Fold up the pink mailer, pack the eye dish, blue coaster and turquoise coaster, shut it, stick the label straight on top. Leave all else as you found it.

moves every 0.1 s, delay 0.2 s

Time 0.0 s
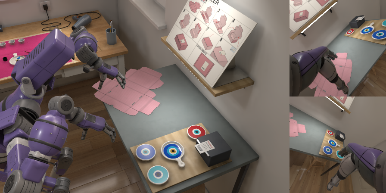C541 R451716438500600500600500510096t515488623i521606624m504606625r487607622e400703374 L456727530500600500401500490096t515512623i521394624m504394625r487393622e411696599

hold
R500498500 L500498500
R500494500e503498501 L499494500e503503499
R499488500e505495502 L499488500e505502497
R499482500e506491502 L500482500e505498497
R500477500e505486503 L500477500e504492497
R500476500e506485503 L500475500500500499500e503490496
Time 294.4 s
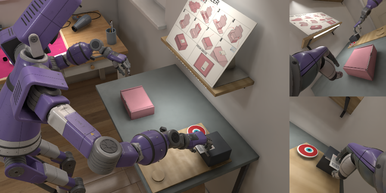C541 R558748449532594514587465536036t515521624i521572625m504572626r487572622e467684392 L471739573540590482417544536009t515470624i515436625m506457574r490460566e365729575

R506500503t500502500i500499500
Rt500507499i500496499m500497499r500496500
R499499500t501512498i500493499m500497499
Rt501513497i500493499m500496499r500496500
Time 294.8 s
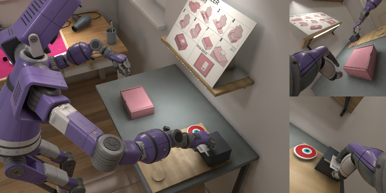C541 R561748450532594513587465535034t515522624i521572625m504570625r487571622e468685394 L471739573540590482417544536009t515470624i515436625m506457574r490460566e365729575

R499499499t501510498i500494499m500496500
R498499499t499495502i500501501m500499501r500497500
R498499499t499496502i500500501m500497501r500497500
R498499499t499494502i500502501m500501501r500496500
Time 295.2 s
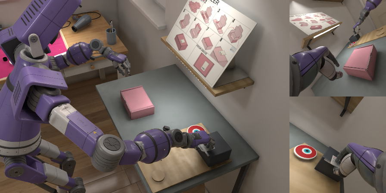C541 R561747450532594513587465535014t516535622i521563624m504566624r487567622e468684393 L471739573540590482417544536009t515470624i515436625m506457574r490460566e365729575

R499499499i500501501m500500501r500499500
R498499499t500503500i500496500m500495500r500496500
R498498499t500504500r500495500
R498498499i500494500m500494500r500494500
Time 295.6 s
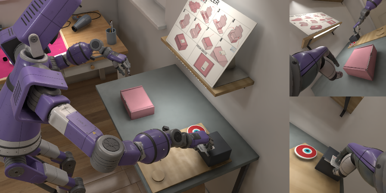C541 R560747449532594513587465535022t515529624i521566625m504566626r487563622e467684393 L471739573540590482417544536009t515470624i515436625m506457574r490460566e365729575

R498498500t500503500i500496500m500495500r500494500
R498499500t500503500i500496500m500495500r500494500
R498500499i500495500m500494500r500494500
R499500499t500503501i500495500m500494500
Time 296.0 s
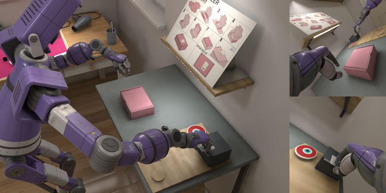C541 R559746449532594513587465535010t515533624i521559625m504558626r487556622e467684392 L471739573540590482417544536009t515470624i515436625m506457574r490460566e365729575

Rt500503501i500495500m500495500
Rt500504500i500495500m500499499
Rt500507500
Rt500504499i500498499m501496498r500498500
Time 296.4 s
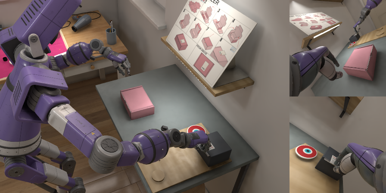C541 R559746449532594514587465535003t515536625i521554626m503554627r487551622e467683392 L471739573540590482418544536009t515470624i515436625m506457574r490460566e365729575

Rt500508497i500495497m501494498r500495499
Rt501512495i499491496m501493498r501497498
Rt501514494i499490496r501496498
R499499500t501514495
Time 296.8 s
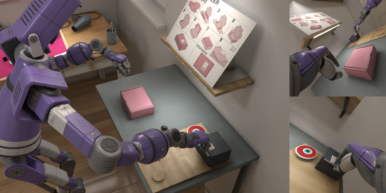C541 R559746449532594513587465535000t515539624i521553625m504553626r487550622e467683392 L471739573540590482417544536009t515470624i515436625m506457574r490460566e365729575

R499495500m500494497r500499500
R499492500t501511496
R499490500
R501490500t500506498i500494497m500496498
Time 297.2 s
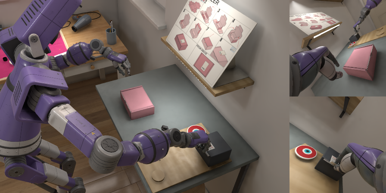C541 R559745449532594514587465535000t516541623i521552625m504552626r488547621e467683391 L471739573540590482417544536009t515470624i515436625m506457574r490460566e365729575

R503489501
R505488502i500494498
R506488503
R508489504
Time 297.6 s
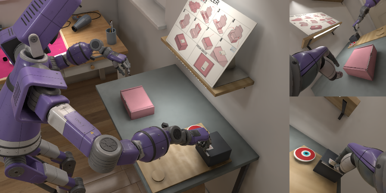C541 R560740449532594513587465535000t515541624i521552625m503552625r488548621e467681391 L471739573540590482417544536009t515470624i515436625m506457574r490460566e365729575

R510490504e508493507
R511489505e507493507
R511488504
R511488504
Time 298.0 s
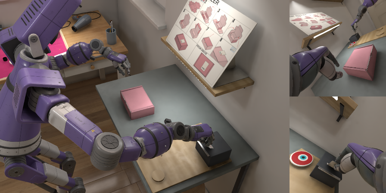C541 R563736451532594513587466535000t515541624i521552625m503551625r488548621e469678393 L471739573540590482417544536009t515470624i515436625m506457574r490460566e365729575

R512488505
R513486506
R512486505
R508490503
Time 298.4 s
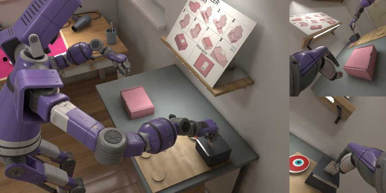C541 R568731453532594513587465535000t515541624i521552625m503551625r488548621e472677397 L471739573540590482417544536009t515470624i515436625m506457574r490460566e365729575

R504495501
hold
hold
R483502514500500498500
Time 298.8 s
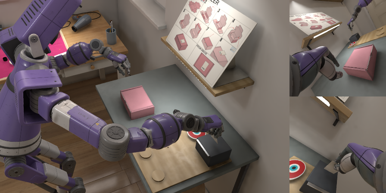C541 R571728454532594513587466535000t515541624i521552625m503551625r488548621e473676398 L471739573540590482417544536009t515470624i515436625m506457574r490460566e365729575

R465503528501500496500
R455503536502501494500
R455502535503501494500t501509497i499493497m501496498
R457502535503501494500t501510496i499492496
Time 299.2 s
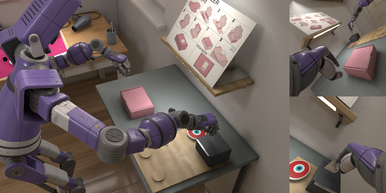C541 R562728461535593514586462535000t515541624i521552625m503551625r488548621e470679394 L471739573540590482417544536009t515470624i515436625m506457574r490460566e365729575

R457502536503500494500t501511496i499491496m501495498r500499500e498510500
R457503536502500495500e501510505
R456503535502500495500i499492497e503512509
R455503535502501495500
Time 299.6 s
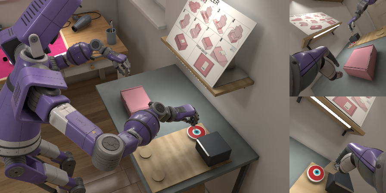C541 R545729475543589517582453532000t516541624i521551625m504551626r488547621e469684394 L471739573540590482417544536009t515470624i515436625m506457574r490460566e365729575

R456504535502501495500
R457503535502500495500
R456503536502500494500
R456504536502500494500e506526530
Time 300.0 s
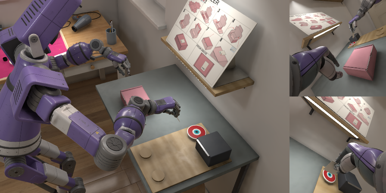C541 R529730488549585519580447530000t516541624i521551625m504551626r488547621e470689398 L471739573540590482417544536009t515470624i515436625m506457574r490460566e365729575

R457504536502501495500e506526535
R459505536502501495500e503528539
R461506536502500494500t500508497i499493497m500496498e500530541
R463509537502500494500t501510497i499492497m500495498e497530544
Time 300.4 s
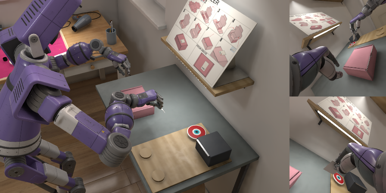C541 R509731504557580521575440528000t516541624i521551625m504551626r488547621e472703414 L471738573540590482417544536009t515470624i515436625m506457574r490460566e365729575

R467511538502500494500t500508497i499493497m500496498e494527545
R471513540502500494500t500506498i499494498e490525546
R474515539502500493500e487523544
R476516539503500493500t501507498m501497498e485521543
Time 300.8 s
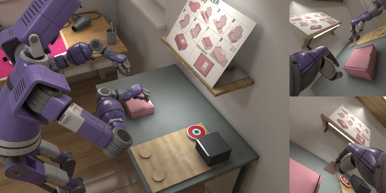C541 R495734520563574524569433526000t515540624i521551625m504551626r488547621e470714432 L471738573540590483417544536009t515470624i515436625m506457574r490460566e365729575

R477516537503500494500e485517541
R486510525e489510526
R495504509e496503509
R500500500
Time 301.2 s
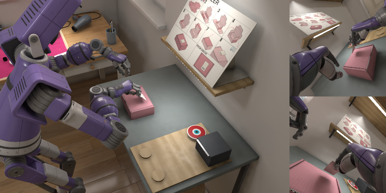C541 R486740535570567526563426523000t515540624i520551625m504551625r488547621e465721448 L471739573540590482417544536009t515470624i515436625m506457574r490460566e365729575

hold
hold
hold
hold
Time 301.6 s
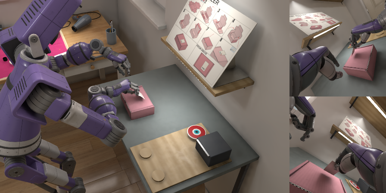C541 R486741536570567526563426523000t515540624i520551625m504551625r488547621e464721448 L471739573540590482417544536009t515470624i515436625m506457574r490460566e365729575

hold
R501499500
hold
R500500500
hold
R500504500500500499500 L504501494t500495500i500504500
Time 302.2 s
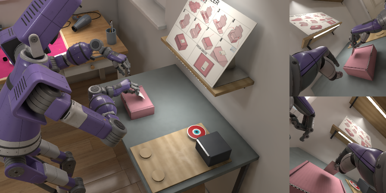C541 R486740536570567526563426523000t515540624i520551625m504551625r488547621e465721448 L471739573540590482417544536009t515470624i515436625m506457574r490460566e365729575

R500508502 L512502484500502499500
R499512502 L519503476500504499500i500504500
R497512500501500499500 L522504473500504499500t500496500i500504500
R497510499501500498500 L521504474499504499500t500496500i500504500
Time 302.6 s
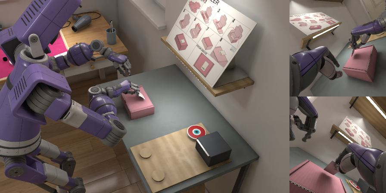C541 R486742537570566526562425523000t516540624i520551625m504551625r488547621e463722448 L474739569540590482418544537004t515466624i515439625m506457574r490460566e369730574

R495509498501499497500 L520504473499504499500t500496500i500504500
R495509498501499496500 L520504474500504499500t500496500i500505500
R496510498502500496500 L521504474500504499500t500496500i501505500
R496509499502500496500 L521504474499504499500t500496500i501505500
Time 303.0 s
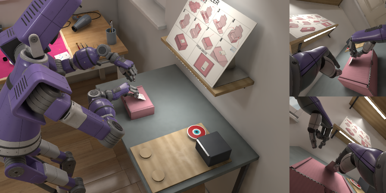C541 R484747536572564527560423522000t516540624i520551625m504551625r488547621e461724447 L482741558540589479421545542000t515462624i516443625m506457574r490460566e377731570

R496509499501500496500 L521504473499504499500t500497499i500504499
R497507499 L516503479500503499500t501487495i502514495m500500498r500500498
R499504499501500499500 L508502488t503476489i505524488m500500497r500500497
R499501500 Lt502483494i503517493m500500497r500500497
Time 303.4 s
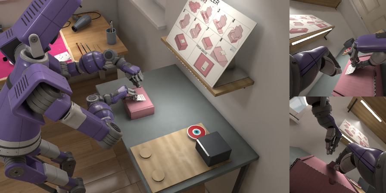C541 R483750536576559528555419521000t515540624i520551625m504551625r488547621e459726448 L491743547540589476424546546000t515459624i516447626m506457574r490460566e385732566

Lt501493498i501507498m500500497r500500497
Lt501498499i501502499m500500497r500500497
L502505497498503498500m500500497r500500497
L507513491496507494500m500500497r500499498
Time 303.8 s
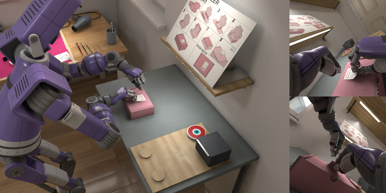C541 R483751536576558529555419520000t515540624i520551625m504551625r488547621e459726448 L492743546540588476425547546000t515458624i517448626m506456570r490460562e386732565

L509519488494509492500i500503499
L508520488494508492500m500499500r500499500
L506518492496506494500m500500501
L503515496r500500501
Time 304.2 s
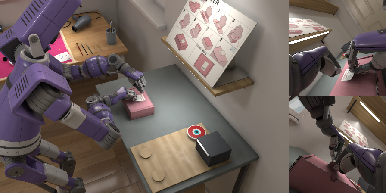C541 R483751536576558529555419520000t516540624i520551625m504551625r488547621e459726448 L495748542544583467433555550000t515459624i517447626m506456567r490459559e388734561

R501499500t500503499i500497499m500499500 L501510499
R502498501500501500500t500501500i500499500m500500501 Lt500498499
R503497501t500499500i500501500m500501500r500501500e503497504 Lt501489495i502515494
R503497501500501500500t500498500i500502500m500502499r500502500 Lt503479489i505525487m500500499r500500499
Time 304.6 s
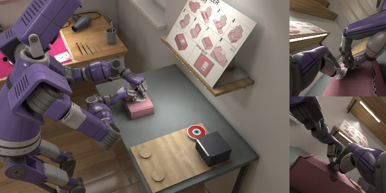C541 R483750536576558529555419520000t515540624i520552625m504551626r488547621e459726448 L496752540546581463438559551000t515456623i517446626m506456568r490459560e389734560

R501497500t500497500i500503500m500503499r500503500 Lt504475486i507529483m500499498r500499498
R496498498t500497500i500503500m500503500r500504500 Lt503483491i505521489m500500497r500499497
R493498497t500495500i500505500m500505500r500505500 Lt502493496i503512495m500500497
R490497496t500490500i500510500m500510500r500513501 Lt502502500i502504500m500500497r500499497
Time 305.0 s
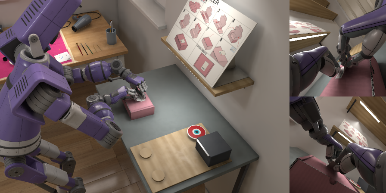C541 R483749536576559528555419519002t515537624i520554626m504554625r488549621e460725449 L496753540546581463438559551000t513454621i516447625m506456566r490458559e389734559

R491497497t500489500r500510500 Lt502505501i502501501
R491498497t500490499r500509500 Lt501504501i500501500m500499500r499500500
R491497497499500501500t500493499r500505500 Lt501499499i501506497m500500503r500501503
R490493496498500504500 Lt502488494i502518491
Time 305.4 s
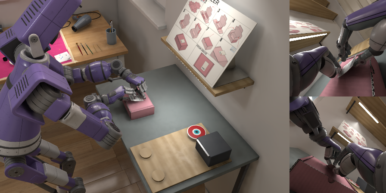C541 R480748534576558528555419519021t515527624i520563625m504563625r488561621e459726448 L496753540546581463437559551000t514456621i518445627m506456563r490457556e389734559

R490490496498500506500t500499500i501500500e497503495 Lt504478487i506526484m500500501r500500501
R491490497497500507500e494505495 Lt503485492i505518490m500500497r500499498
R493492497498500506500t499502501e495505496 L500500500t503495497i504508497
Rt499503501 Lt502517503i501491503m500501509r500502508
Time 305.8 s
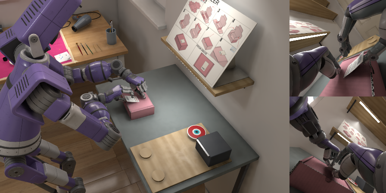C541 R475745533573564526560423521027t515522623i521564626m504564625r488565621e458727446 L496753540546581463437559551000t511454619i517449624m506456566r490458558e389734559

R499499499t499503501 Lt502514503i501493503
Rt500503501 Lt501513503i499494502
Rt500503500 Lt500511503i499500500
Li500503499
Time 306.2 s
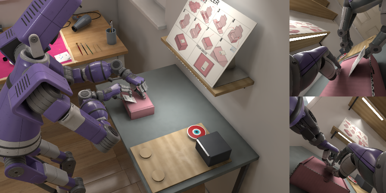C541 R474744532570567526563426522024t514525625i521564626m504564625r488565621e457728446 L496753540546581463437559551000t514460619i518442627m506457573r490460565e389734559

Lt501509504i500503500
Rt501501500 Lt501506502i500508497
Lt502495499i501520492m500500497r500500498
Lt503483493i505529484r500500497
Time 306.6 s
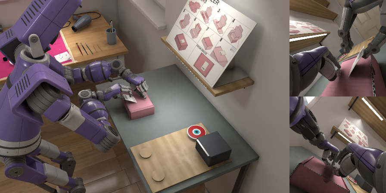C541 R474744532570567526563426522022t515528625i521564626m504564625r488565621e457728446 L496753540546581463437559551000t514461620i518444627m506456574r490460566e389734560

Lt503481492i505525485m500500497
L499500500501500501500t503489496i504515492m500500497r500500497
L500491500503500504500t502509504i500492503m500500503r500500503
R501500501t500499500 L501482499505500507500t502509504i499486503m500500504
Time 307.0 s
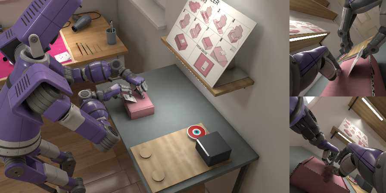C541 R474744532570567526563426522021t515528625i521564626m504564625r488565621e457728446 L496753540546581463437559551000t512459619i518454624m506456571r490459563e389734560

R505502502501500498500 L501483498508500511500i500487503
R510505503501500496500t500501500i500499500r500498500 L500490498511500514500t501502501i500492501
R512507504501500495500t500506498i500497499m500499499r500494500 L500495498512500515500t501499501i500498500
R511508504502500495500t501511497i499494498m500497499 L500497498512499515500t501501500i499498499
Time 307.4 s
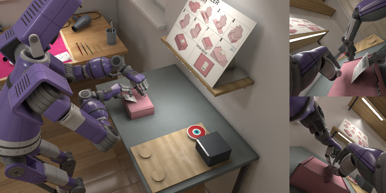C541 R475744533571565526562424522022t515527625i521564626m504564625r488565621e457728446 L495748540536589471431546556004t514467623i517441627m506456574r490460566e393730565

R509508504502500495500t501515496i499492498m500496499 L500498498513499515500t500501500
R509508504502500496500t500506499i500497500m500498500 L500498498513500515500t500501500
R509508504502500496500t500505499i500498500m500499500 L500497497512500516500t500500501
R508507504501500496500t500502499i500499499 L500498498511499514500
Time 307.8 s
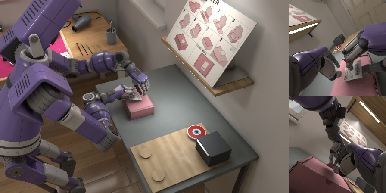C541 R480747534576559527556420520004t516540621i520557624m504561624r488559621e457728447 L494747540516598488423520561005t514468623i516439626m506456574r490459566e401724568

R505504502t500505499i500496499m500497500r500498500 L500499499507499509500
Rm500497499
Rt500502500r500498500
Rm500498500r500497500 Lt501499500
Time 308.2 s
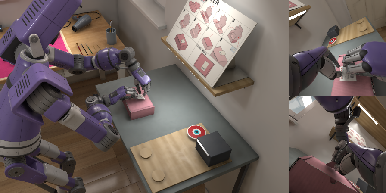C541 R483749536578556528552417519000t516543621i521556624m504560624r488558621e457728447 L494747539500600500421500561005t514468624i516438626m506456574r490459566e407720567

Rt500498501i500499500m500499501
Rt500495502i500501501m500500501
Rt500501500i500499500m500499500
R500500500500501501500t500505498i500497499m500498499
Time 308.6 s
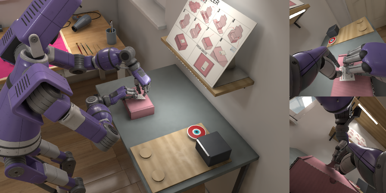C541 R483749536578556528552417519000t516542622i521555624m504558625r488555621e457728447 L494747539500600500421500562005t515467624i516438626m506456574r490459566e407720567

Rt500503499i500498499m500499499
R499499499500501501500t500500501m500499500r500498500
R499501499t500501500i500498500
R498504499r500499500
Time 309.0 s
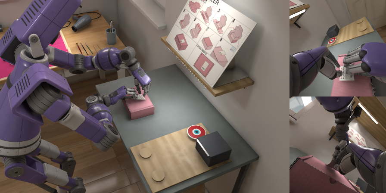C541 R483749536578557527553417518000t516542622i521555624m504557624r488554621e457728448 L494747539500600500421500562004t515467624i516438626m506456574r490459566e407720567

R498505500t500504499i500497500m500498500r500499500
R499503500
Rt500505499i499497499
Rt501506498i499496498m500498499r500498500
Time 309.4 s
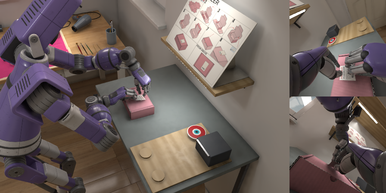C541 R482751535578557527554418518000t516542623i521554625m504556625r488553621e456729448 L494747539500600500421500562004t515467624i516438626m506456574r490459566e407720567

Ri499495498m500497499
R500500500501501501500t501507498
R500501500502502501500
R500501500503503501500
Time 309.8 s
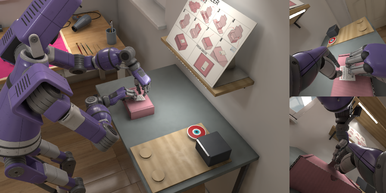C541 R482751535578557527554418518000t516543623i520554624m504555625r488551621e456729448 L494747539500600500421500562004t515467624i516438626m506456574r490459566e407720567

R499501500504504501500t501507497i500494498e497501506
R499500500504504502500t501508497m500497499
R500500500504503502500i500493498
R500501500503502501500
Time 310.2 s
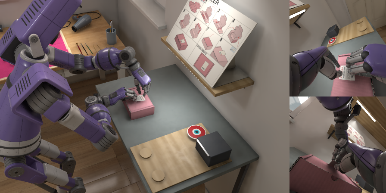C541 R482751535578557526556418512000t516543623i521554625m504555625r488550621e454730450 L494746539500600500421500562004t515467624i516438626m506456574r490459566e407720567

Rt501509497r500499500
hold
Rt501510496i499493497m500497499
hold
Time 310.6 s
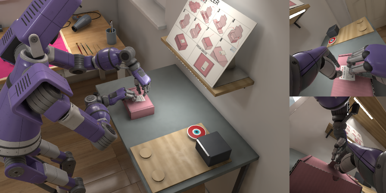C541 R482751535578557526557418508000t516543623i521553625m504555625r488550621e454730450 L494747539500600500421500562004t515467624i516438626m506456574r490459566e407720567

Rt501510496 L500505500
Ri500492497 L499513500
L499517499500499500500
L499515499
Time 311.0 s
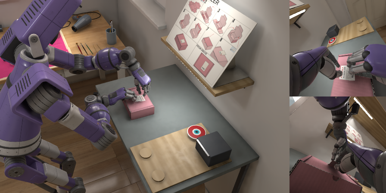C541 R482751535578557526557418508000t515543623i520554625m504555625r488549621e454730450 L494748539500600500421500562004t515467624i516438626m506456574r490459566e407720567

L500511500
L500510500
L499510501i499499500
hold
